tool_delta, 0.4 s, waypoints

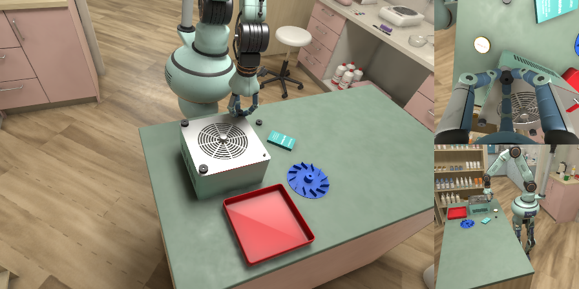R 114 556 664, 0 100 0, 24 0 -97, 19, tips 0 -18 146, 15 8 146, -15 9 146. Base. Camera 1560, 5 74 67, 100 -7 0

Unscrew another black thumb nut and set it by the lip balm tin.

R500500500500500389485t500513494i484491491m516492491 B500500500
